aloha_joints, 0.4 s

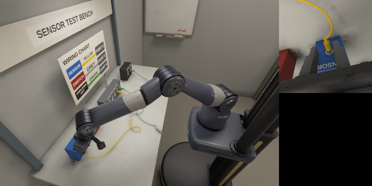R joints -35 65 37 -10 64 36, 649 371 956, 29 1 -96, -4 100 0, 30. Torso joints 535. Base. Camera 295 638 1583, 23 -73 -64, -96 -28 -2
[-0.612, 1.136, 0.647, -0.176, 1.119, 0.627, 0.28, 0.535, 0.000, 0.000, 0.000]

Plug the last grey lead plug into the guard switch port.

[-0.566, 0.936, 1.002, -0.057, 0.914, 0.190, 0.28, 0.535, 0.000, 0.000, 0.000]
